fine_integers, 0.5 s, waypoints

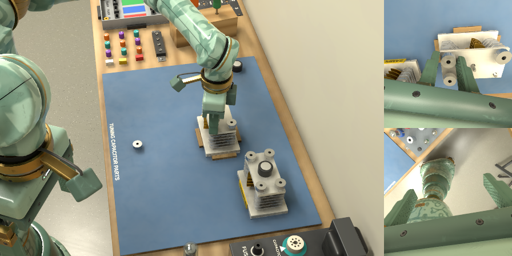R 385 -221 1308, 0 0 -100, 0 -100 0, 110. L 456 317 965, 0 0 -100, -18 98 0, 29. Base. Camera 663 -512 1864, -20 65 -73, 95 30 0
38487,-22056,130791,-31413,-12,76,11000,45649,31651,96501,2877,-31249,44,2859,0,0,0

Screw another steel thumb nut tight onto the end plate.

38507,-22061,130786,-31412,-12,78,11000,45667,31636,96511,19786,-24377,70,2859,-1,5,1
